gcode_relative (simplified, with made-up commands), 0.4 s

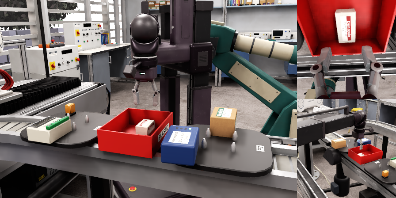R 431 801 88, 0 0 -100, 70 -71 0, 44. Camera 729 1471 304, -40 -88 -27, -91 42 -2

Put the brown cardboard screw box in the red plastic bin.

G91 G1 X-9.7 Y7.4 Z-0.3 A0.1 B0.0 C0.5 S69.5
